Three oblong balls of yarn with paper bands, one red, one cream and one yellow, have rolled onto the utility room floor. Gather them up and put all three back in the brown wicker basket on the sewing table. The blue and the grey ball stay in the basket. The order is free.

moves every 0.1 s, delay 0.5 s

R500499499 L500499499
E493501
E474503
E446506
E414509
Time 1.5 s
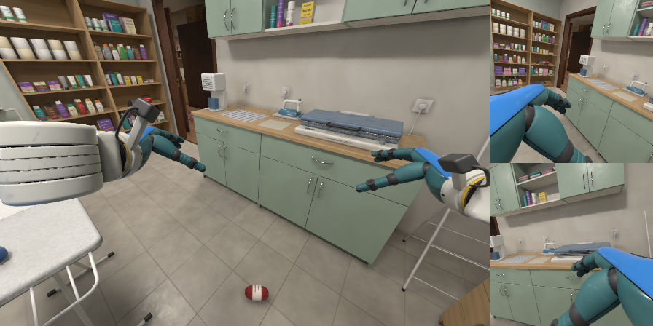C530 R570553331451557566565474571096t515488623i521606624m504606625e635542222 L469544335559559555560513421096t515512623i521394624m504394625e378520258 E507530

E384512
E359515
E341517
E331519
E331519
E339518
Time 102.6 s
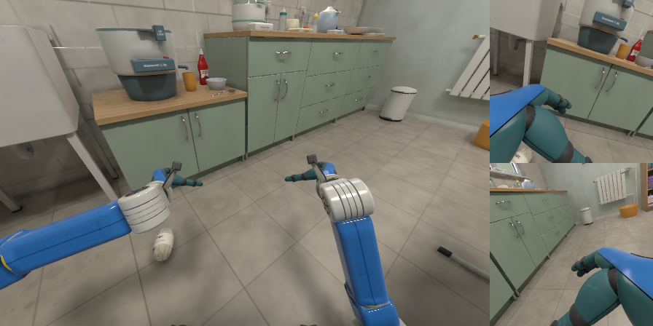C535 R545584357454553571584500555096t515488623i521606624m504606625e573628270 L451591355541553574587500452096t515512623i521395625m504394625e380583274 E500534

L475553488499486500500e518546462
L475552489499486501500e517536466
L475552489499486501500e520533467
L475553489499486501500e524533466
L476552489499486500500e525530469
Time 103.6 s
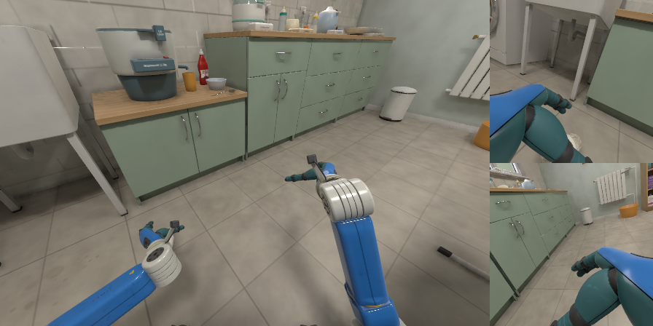C535 R545584357454553571584500555096t515488623i521606624m504606625e573628270 L426643345505557582600499495096t515512623i521395625m504394625e393619244 E500534

L483536492499490500500e529514490
L487527494499492500500e524511493
L493514497e515506497
Le507503498
hold
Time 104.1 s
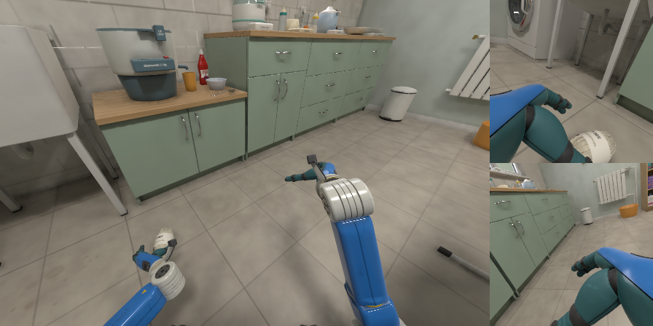C535 R545584358454553571584500555096t515488623i521606624m504606625e573628270 L413668340487558580599500517096t515512623i521395625m504394625e409630233 E500534

hold
hold
hold
L500498501
L500498502
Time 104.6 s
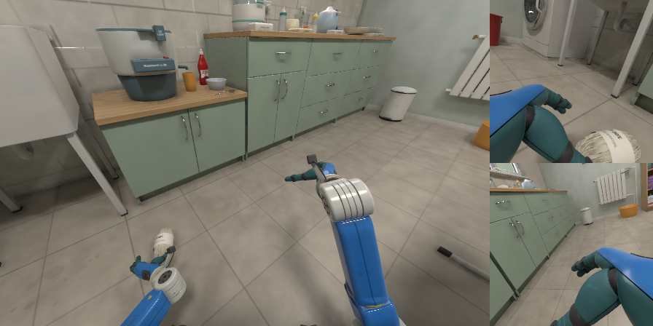C535 R545584358454553571584500555096t515488623i521606624m504606625e573628270 L410675339481559579597500523096t515512623i521395625m504394625e415633231 E500534

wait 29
L500500501
L499505507
L497512516
L495518524501501500500
L493521528
L493522529500502500500
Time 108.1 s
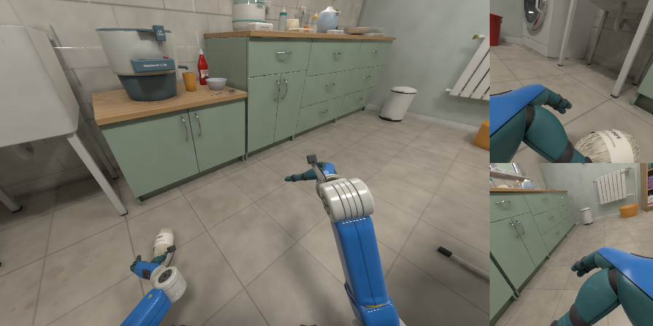C535 R545584358454553571584500555096t515488623i521606624m504606625e573628270 L410675339481559579597500523096t515512623i521395625m504394625e415633232 E500534

L493523530e515501529
L494523529500502500500e517500530
L495522527t500490501i500506501m500506500
L495518523t500484501i500512501m500512500
L496514518t500485501m500512500
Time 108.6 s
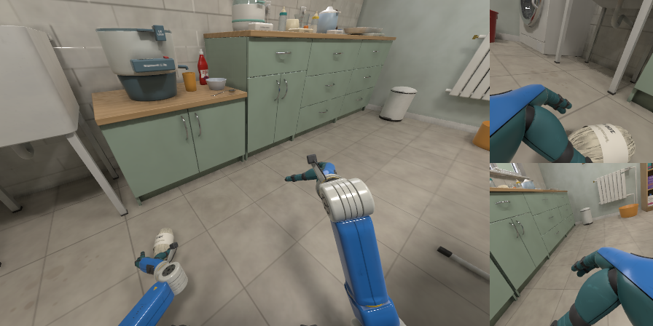C535 R545584358454553571584500555096t515488623i521606624m504606625e573628270 L408683349482558579597500523096t515512623i521395625m504394625e418633243 E500534

L498507510t500488500i500507499m500512500
L499502504t500487500i500507499m500512500
Lt499486500i500510500m500512500
Lt499499500i500511500m500512500
Li500511500m500512500
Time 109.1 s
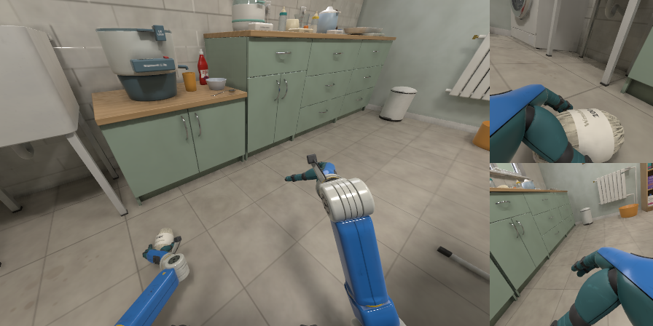C535 R545584357454553571584500555096t515488623i521606624m504606625e573628270 L405694362483558580598500521081t515500624i521406627m504402625e425632257 E500534

Li500511500m500500499
Lt500498500i500511499
Lt500496501i500500499m500502500
Lt500491501i499502500m500506500
L501495500t500486501i499505500m500507500
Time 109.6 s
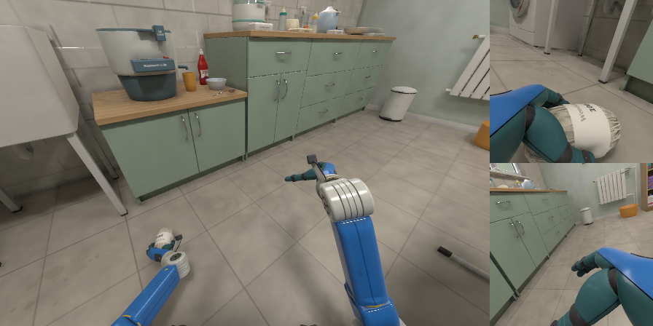C535 R545584358454553571584500555096t515488623i521606624m504606625e573628270 L404695363483558580598500521065t515496624i521415626m504417626e425632258 E500534

L500484500t500485500i499508500m500506499
L500470500
L499455501500501500500
L500445501t501489500i500508499m500506499e483499485
L503440500501502500500e482498486
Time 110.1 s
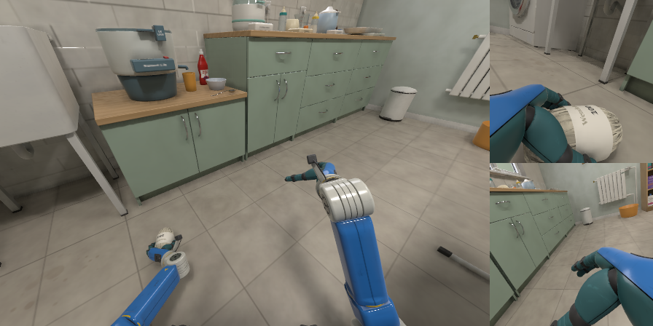C535 R545584358454553571584500555096t515488623i521606624m504606625e573628270 L404695363483558580598500521066t515498624i521416625m504418626e425632258 E500534

L509440499501504500500t501489500m500507499e484497488
L514441498501507500500e487498488
L519441497501509500500e487497490
L522444496501510500500t501488500i500507500e488497492
L525445496501512500500e488496495
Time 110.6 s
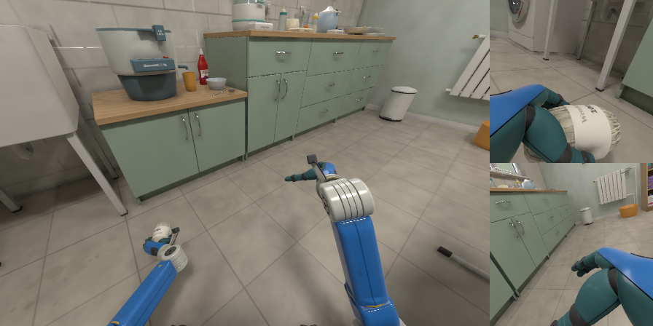C535 R545584357454553571584500555096t515488623i521606624m504606625e573628270 L405678363484558580598500520060t515494624i521419625m504419625e419632251 E500534

L527446496502513500500e488495497
L529447496502514500500e489494501
L530448496502514500500m500506499e490494504
L530448495501514500500e490494508
L530448495501514500500e491493512
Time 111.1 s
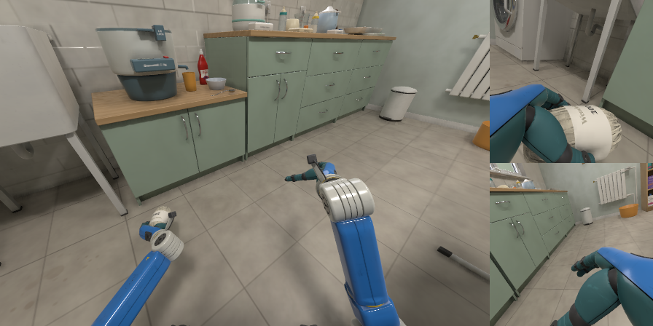C535 R545584357454553571584500555096t515488623i521606624m504606625e573628270 L413650362495558582600499507059t515494624i521420625m504420626e413630247 E500534

L531447496501515499500e492492516
L531448496502515499500e494492519
L531448496502515500500e496491523
L530448496501514500500e497489527
L530448496501514500500e500487531
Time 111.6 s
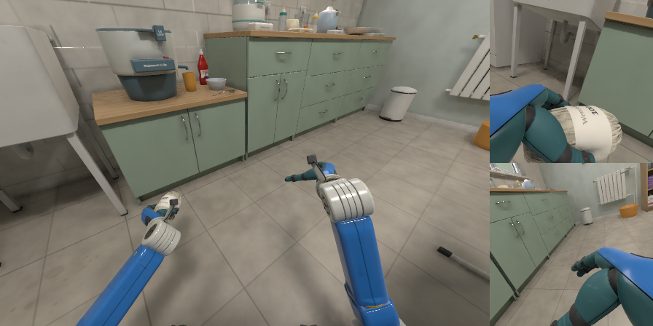C535 R545584357454553571584500555096t515488623i521606624m504606625e573628270 L428626360514556582599499484058t515493624i521420626m504421626e408627249 E500534

L529450496501514499500e502487532
L526456496501513500500e503488530
L520464497501510500500e503489526
L515474498501507500500e503491519
L508486499
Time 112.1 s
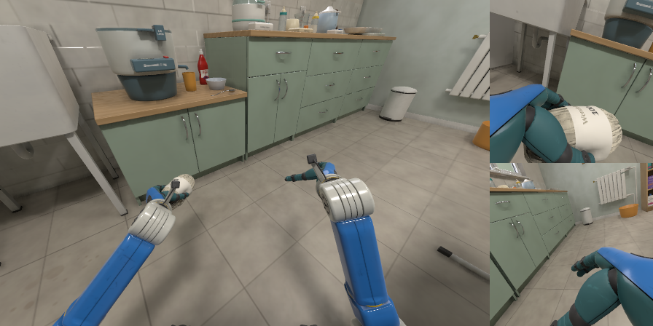C535 R545584357454553571584500555096t515488623i521606624m504606625e573628270 L443602358533554577592499461058t515493624i521420626m504421626e406623261 E500534

hold
L500498499
hold
hold
hold
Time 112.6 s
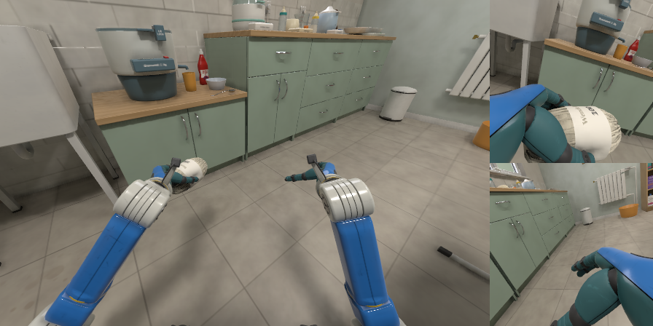C535 R545584357454553571584500555096t515488623i521606624m504606625e573628270 L454584357546553571584500446058t515493624i521420626m504421626e407618272 E500534

hold
L500499499
hold
hold
hold
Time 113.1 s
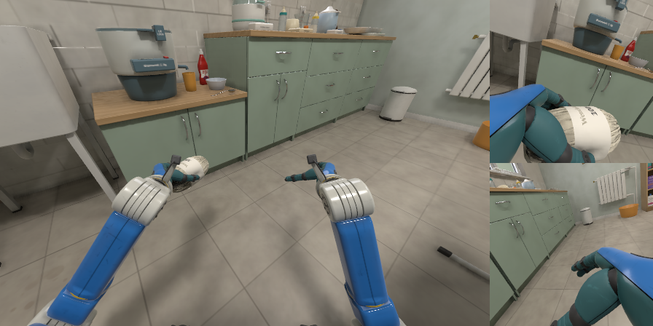C535 R545584357454553571584500555096t515488623i521606624m504606625e573628270 L454584356546553571584500446058t515493624i521420626m504421626e408618272 E500534

hold
hold
hold
hold
hold
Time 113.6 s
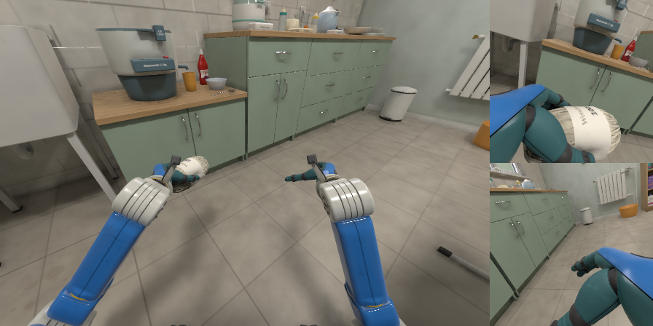C535 R545584357454553571584500555096t515488623i521606624m504606625e573628270 L454584356546553571584500446058t515493624i521420626m504421626e407618271 E500534

B500500501
B501502506
B503504514
B505506522
Li499507499 B506508530
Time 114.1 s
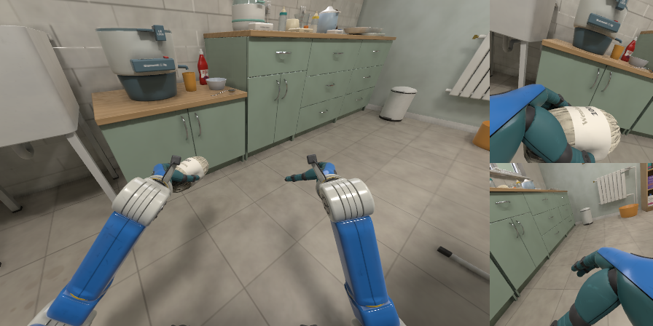C535 R545584357454553571584500555096t515488623i521606624m504606625e573628270 L454584356546553571584500446058t515493624i521420626m504421626e407618271 E500534

B507510537
B509512544
B510513551
B511515558
B512517563
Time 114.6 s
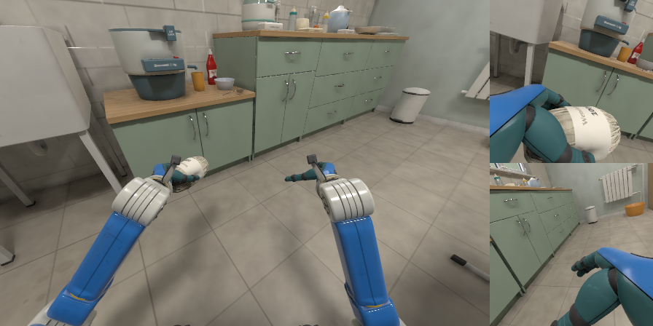C535 R545584357454553571584500555096t515488623i521606624m504606625e572628270 L454584356546553571584500446058t515493624i521420626m504421626e407618271 E500534

B513519569
B514520574
B514521578
B515522582
B515523584
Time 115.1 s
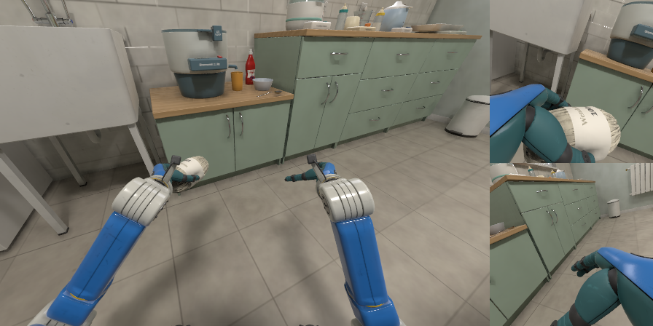C535 R545584358454553571584500555096t515488623i521606624m504606625e572628270 L454584356546553571584500446058t515493624i521421625m504421626e407618271 E500534

B516523586
B516524588
B516524589
B516524589
B516524589
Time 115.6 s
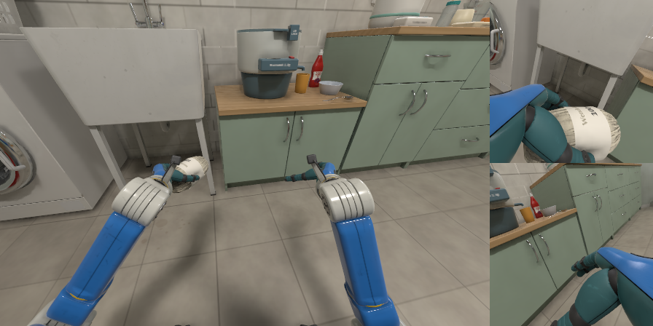C535 R545584357454553571584500555096t515488623i521606624m504606625e572628270 L454584356546553571584500446058t515493624i521421625m504421626e407618271 E500534

B516524586
B516523584
B515522582
B514521579
B514520574
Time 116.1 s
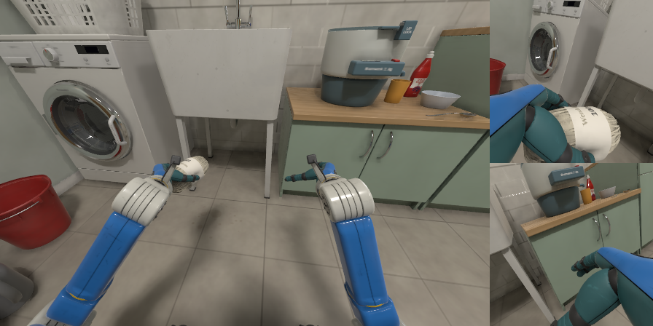C535 R545584357454553571584500555096t515488623i521606624m504606625e572628270 L454584356546553571584500446058t515493624i521421625m504421626e407618271 E500534

B513519570
B513518566
B511516558
B510514552
B508512546
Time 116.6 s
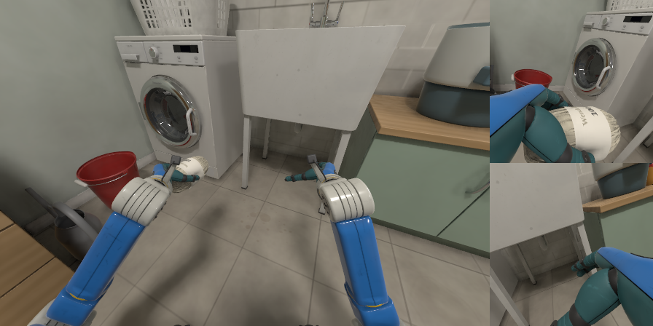C535 R545584357454553571584500555096t515488623i521606624m504606625e573628270 L454584356546553571584500446058t515493624i521421625m504421626e408618271 E500534

B508510540
B506508532
B505506523
B503504516
hold
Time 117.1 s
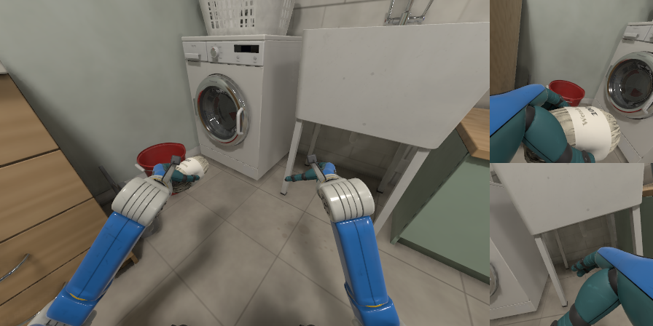C535 R545584357454553571584500555096t515488623i521606624m504606625e573628270 L454584356546553571584500446058t515493624i521421625m504421626e408618271 E500534

hold
hold
hold
hold
hold
